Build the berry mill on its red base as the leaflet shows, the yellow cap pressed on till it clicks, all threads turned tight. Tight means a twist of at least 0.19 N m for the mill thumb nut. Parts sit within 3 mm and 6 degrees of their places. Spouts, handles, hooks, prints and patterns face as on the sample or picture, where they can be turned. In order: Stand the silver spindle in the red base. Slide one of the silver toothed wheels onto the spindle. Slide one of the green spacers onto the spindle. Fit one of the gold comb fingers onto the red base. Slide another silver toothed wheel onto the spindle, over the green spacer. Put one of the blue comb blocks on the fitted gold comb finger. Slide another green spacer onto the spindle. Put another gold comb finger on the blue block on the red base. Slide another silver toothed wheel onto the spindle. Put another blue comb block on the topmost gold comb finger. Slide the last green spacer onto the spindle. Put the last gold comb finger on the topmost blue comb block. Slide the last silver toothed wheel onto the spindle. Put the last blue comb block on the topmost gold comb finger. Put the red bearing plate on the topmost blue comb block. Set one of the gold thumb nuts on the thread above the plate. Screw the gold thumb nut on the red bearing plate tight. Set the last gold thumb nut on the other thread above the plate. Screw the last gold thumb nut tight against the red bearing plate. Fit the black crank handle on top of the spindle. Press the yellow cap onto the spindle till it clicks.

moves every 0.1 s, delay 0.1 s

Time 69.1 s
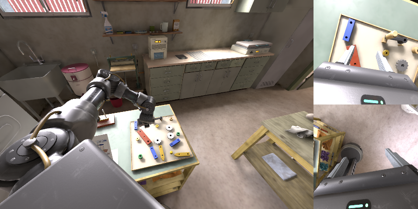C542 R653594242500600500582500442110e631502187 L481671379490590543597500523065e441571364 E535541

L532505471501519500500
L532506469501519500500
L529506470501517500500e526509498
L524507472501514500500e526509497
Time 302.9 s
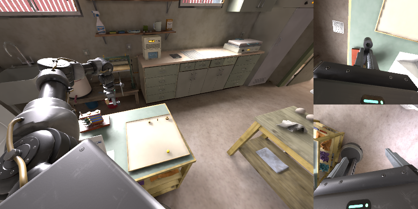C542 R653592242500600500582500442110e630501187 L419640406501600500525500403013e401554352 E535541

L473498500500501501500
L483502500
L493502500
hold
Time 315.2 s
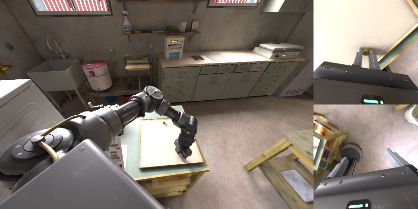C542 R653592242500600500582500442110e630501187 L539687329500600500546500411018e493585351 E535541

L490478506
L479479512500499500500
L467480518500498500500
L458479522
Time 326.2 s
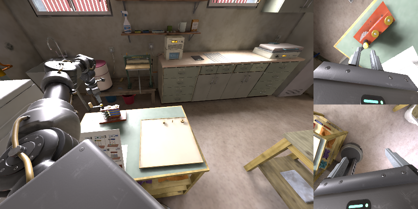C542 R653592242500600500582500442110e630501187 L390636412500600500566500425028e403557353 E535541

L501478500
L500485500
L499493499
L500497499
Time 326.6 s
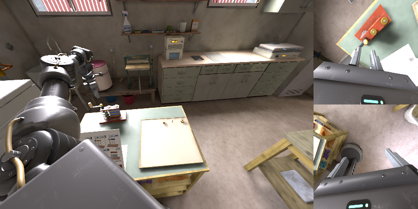C542 R653593242500600500582500442110e630501187 L390627412500600500566500425028e404551353 E535541

hold
L500500500
hold
hold
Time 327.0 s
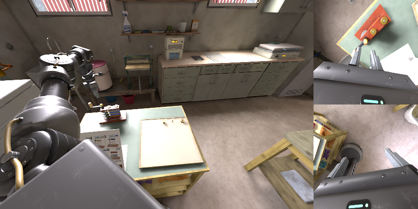C542 R653592242500600500582500442110e630501187 L390627411500600500566500425028e404551353 E535541

hold
hold
hold
hold
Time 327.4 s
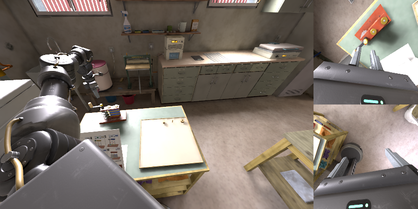C542 R653592242500600500582500442110e630501187 L390627411500600500566500425028e404551353 E535541

hold
hold
hold
hold
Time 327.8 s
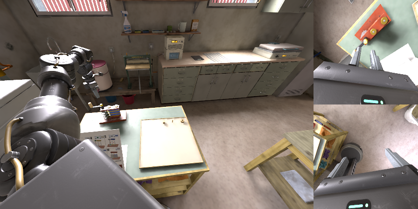C542 R653593242500600500582500442110e630501187 L390627411500600500566500425028e404551353 E535541

done
